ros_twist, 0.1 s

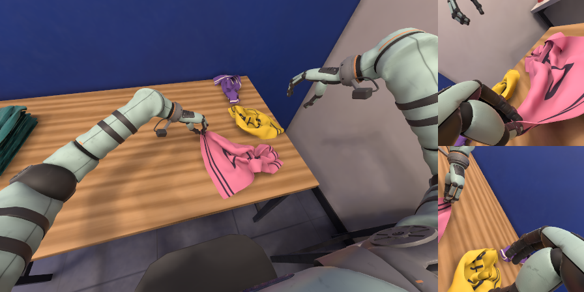R 458 -362 1064, 15 9 -98, 85 49 17, 46, tips 12 10 105, 18 68 105, 3 69 105. L 533 -72 903, 1 -23 -97, 0 97 -23, 0, tips 13 -37 102, 17 -46 105, 3 -44 104. Base. Head -15 45. Camera 148 -23 1339, 57 -18 -80, -26 -97 4

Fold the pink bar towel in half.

right_twist: {linear: {x: 0.000, y: 0.000, z: 0.000}, angular: {x: 0.00, y: 0.00, z: 0.00}}
right_gripper: {position: 0.046}
right_thumb: {thumb_x: 0.000, thumb_y: 0.000, thumb_z: 0.000}
right_index: {index_x: 0.000, index_y: 0.000, index_z: 0.000}
right_middle: {middle_x: 0.000, middle_y: 0.000, middle_z: 0.000}
left_twist: {linear: {x: 0.059, y: 0.148, z: 0.006}, angular: {x: -0.07, y: 0.03, z: 0.31}}
left_gripper: {position: 0.000}
left_thumb: {thumb_x: 0.000, thumb_y: 0.000, thumb_z: 0.000}
left_index: {index_x: 0.000, index_y: 0.000, index_z: 0.000}
left_middle: {middle_x: 0.000, middle_y: 0.000, middle_z: 0.000}
cmd_vel: {linear: {x: 0.000, y: 0.000}, angular: {z: 0.00}}
head: {pan: 0.00, tilt: 0.00}
